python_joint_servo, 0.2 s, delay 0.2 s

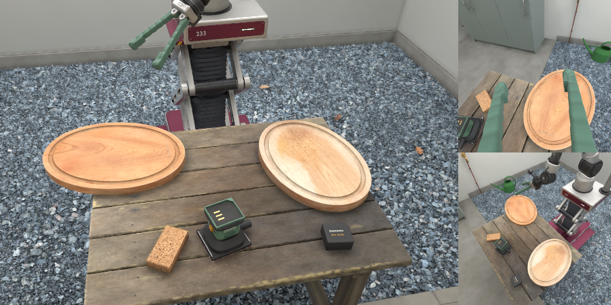R joints 11 26 2 133 -106 47 -30, 479 -256 377, 30 -76 -58, -90 -42 8, 96. Torso joints 176. Camera 1441 -301 856, -74 21 -65, 25 97 2
arm.servo_j([0.184, 0.457, 0.026, 2.324, -1.845, 0.823, -0.518])
arm.gripper.move(0.096)
torso.move(0.176)

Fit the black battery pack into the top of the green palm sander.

arm.servo_j([0.079, 0.541, 0.094, 2.242, -1.827, 0.826, -0.547])
